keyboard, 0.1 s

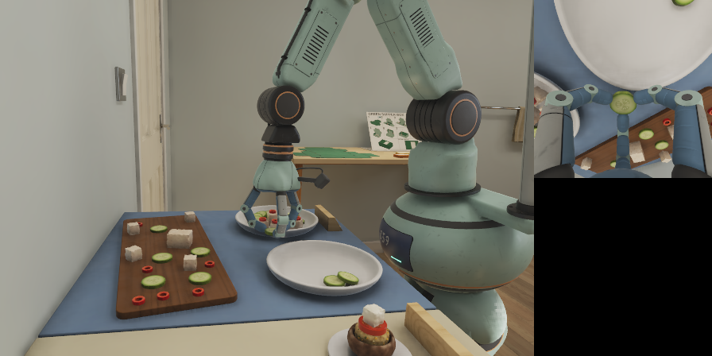R 22 256 703, -1 100 -4, -74 -4 -67, 33, tips 0 -24 132, 21 12 132, -21 12 132. Base. Camera 309, 1 20 98, 100 -3 0

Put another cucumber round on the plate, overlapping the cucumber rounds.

> d20 s13 k1 x15
